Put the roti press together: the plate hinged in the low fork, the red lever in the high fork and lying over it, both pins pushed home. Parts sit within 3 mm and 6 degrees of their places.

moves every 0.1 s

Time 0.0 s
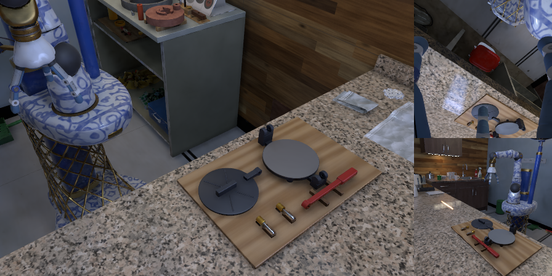C541 R401621430500600501569499573142t500418647i571541647m429541647e365553503

hold
B502502500
B507508500
B515516500
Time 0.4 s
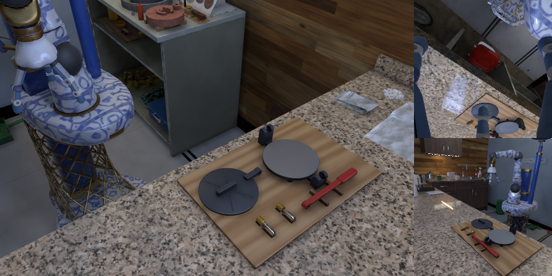C541 R403621430501600501569499573142t500418647i571541647m429541647e366553503

B522524500
B529532501
B534538501
B539543501
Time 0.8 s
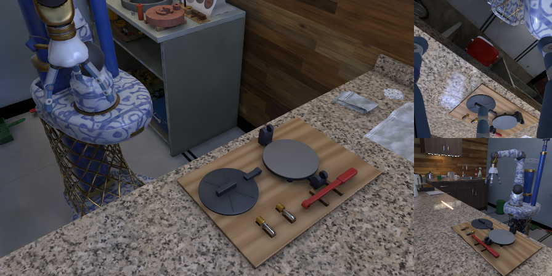C541 R423621432500600501568499573142t500418647i571541647m429541647e383553505

B543546500
B545549500
B546551501
B546551501
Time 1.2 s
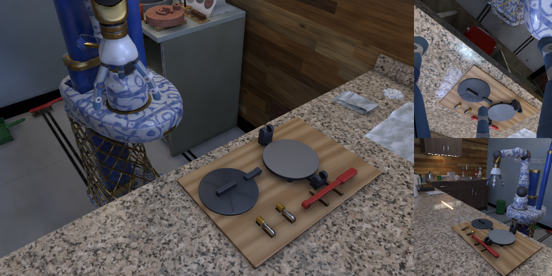C541 R451621434500600501568499573142t500418647i571541647m429541647e411553507

B545549501
B543546500
B539542500
B533537500
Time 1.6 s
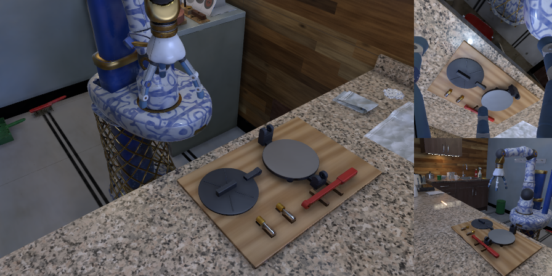C541 R475621436500600501568499573142t500418647i571541647m429541647e438553508

B527530501
B521523501
B515516500
hold
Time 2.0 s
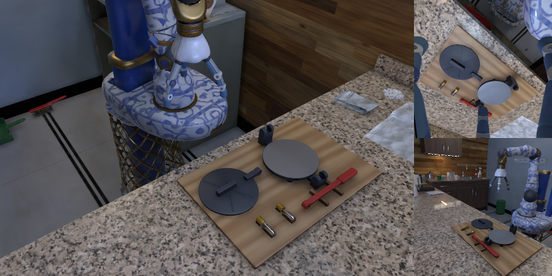C541 R490621437500600501568499573142t500418647i571541647m429541647e452553510

hold
hold
hold
hold
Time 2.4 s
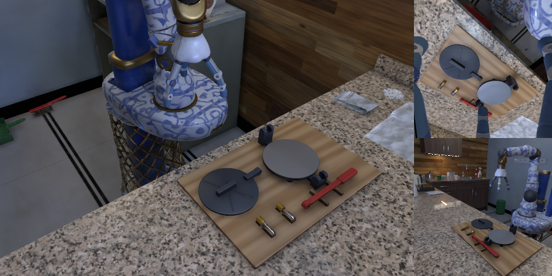C541 R489621437500600501568499573142t500418647i571541647m429541647e452553510

hold
R505508494500497500500t500502500i499499500m501499500
R512518486500492500500t500507500i494497500m506497500
R520529477500480500500t500512500i490494500m510494500
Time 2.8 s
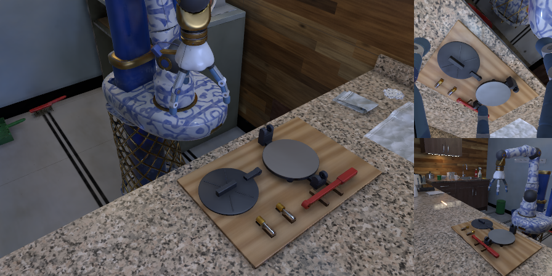C541 R492626433500600501562499579139t500423647i567539647m433539647e457553507

R524535473500468500500t500511500i490495500m510495500
R527538471500459500500t500509500i491495500m509495500
R526537471499458500500t500506500i491495500m509495500
R518529478499468499500t500505500i491494500m509494500
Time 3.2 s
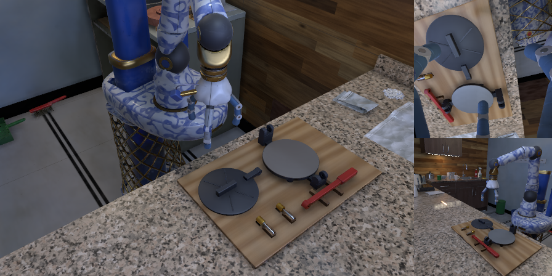C541 R503642421499600502511499599113t500434647i555532647m445532647e480553497

R510518486499480499500t500505500i491495500m509495500
R507512491499486499500t500506500i491495500m509495500
R508512492499487500500t500507500i491495500m509495500e500502489
R508513492499487500500t500508500i490494500m510494500e488501484
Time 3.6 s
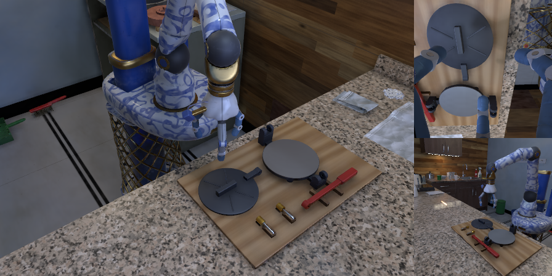C541 R506648417499600501489499599092t500442647i545526647m455526647e487555491

R506511491499488499500t500508500i490494500m510494500e481501482
R506509492499488499500t500508500i490494500m510494500e481502482
R506509493499489500500t500508500i490494500m510494500e482502483
R505508495500491500500t500508500i489494500m511494500e485503485
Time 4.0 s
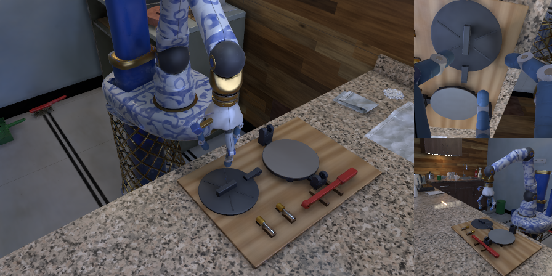C541 R508652414499600500474499597071t500450647i535520647m465520647e480556483

R505507496500492499500t500511500i489494500m511494500e487503487
R504507496500492499500t500512499i495497499m505497499e489503488
R504507496500493500500t500512499i496497499m504497499e489504488
R504507496500493500500t500512500e490504488
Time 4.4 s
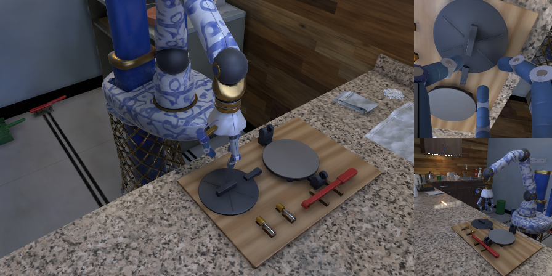C541 R510655412499600501462499593047t500465646i526515646m474515646e475558478

R504508496500493500500t500503499i492495498m508495498e490504488
R503508496500493500500t500499500i500500501m500500501e490505488
R503508496500493499500t500503500i500500501m500500501e490505488
R503507497500493499500t500510498i492496497m508496497e490505488
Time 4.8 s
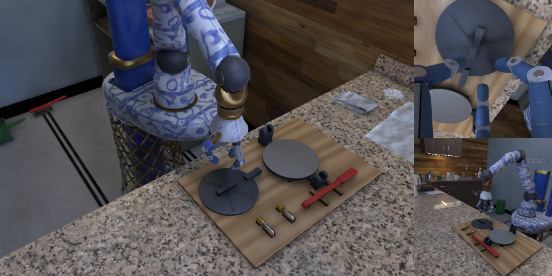C541 R512658411500600500452500588041t500469646i524513647m476513647e471560472

R503507497500493500500t500500501i501501500m499501500e491505489
R503508496499494500500t500501500e493506489
R503508496499495500500e494506490
R503507497500496500500t500501500e495506490
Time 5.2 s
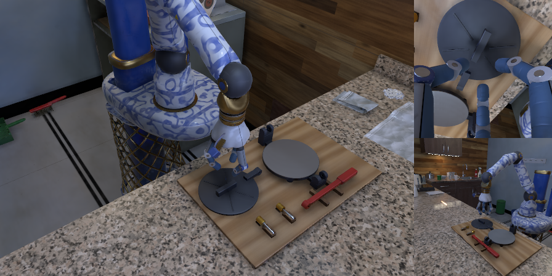C541 R513662409500600500445500584039t500471646i524514646m476514646e468562468

R503508498500496500500e496506491
R502508498500496500500
R502509498500497500500
R502509498500498500500
